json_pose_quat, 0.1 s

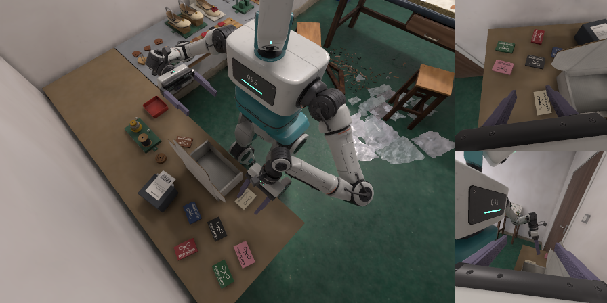R 310 -102 351, -5 99 -16, 99 7 13, 128. L 401 244 122, 46 -4 -89, 4 -100 7, 79. Base. Camera 587 391 990, -28 -37 -88, -73 68 -5
{"right": {"position": [0.310, -0.102, 0.351], "rotation": [0.438, -0.487, -0.585, -0.479], "gripper": 0.128}, "left": {"position": [0.401, 0.244, 0.122], "rotation": [0.030, 0.971, 0.028, 0.237], "gripper": 0.079}, "base": [0.000, 0.000, 0.000]}

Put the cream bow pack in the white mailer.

{"left": {"position": [0.375, 0.213, 0.100], "rotation": [0.006, 0.978, 0.028, 0.207]}}
